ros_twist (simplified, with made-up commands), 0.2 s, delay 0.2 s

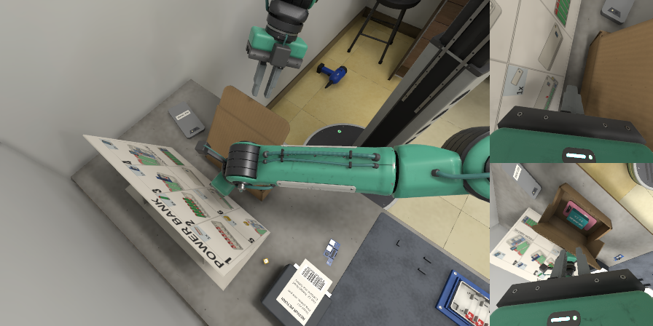R 554 -103 272, 40 15 -90, -85 43 -30, 19. L 707 -31 78, 14 -34 -93, -93 -37 0, 0. Base. Camera 768 222 697, -19 -39 -90, -87 49 -3

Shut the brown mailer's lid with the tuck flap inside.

right_twist: {linear: {x: -0.030, y: -0.014, z: -0.052}, angular: {x: 0.07, y: -0.15, z: 0.00}}
right_gripper: {position: 0.019}
left_twist: {linear: {x: -0.022, y: -0.006, z: -0.004}, angular: {x: 0.00, y: 0.00, z: 0.00}}
left_gripper: {position: 0.000}
cmd_vel: {linear: {x: 0.000, y: 0.000}, angular: {z: 0.00}}
